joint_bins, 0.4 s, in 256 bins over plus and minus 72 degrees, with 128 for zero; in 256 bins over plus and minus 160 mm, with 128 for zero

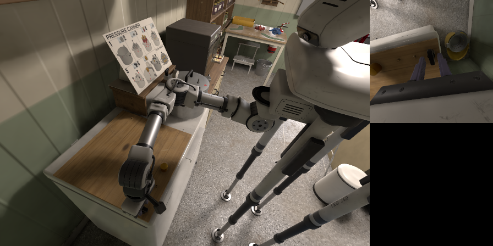R joints -8 100 -93 95 -81 86 -77, 543 443 906, 0 1 -100, 1 100 1, 30. Torso joints 612. Base. Camera 380 608 1528, 20 -69 -69, -93 -36 9

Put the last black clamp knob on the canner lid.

128 127 127 128 127 127 128 0 128 128 128 128
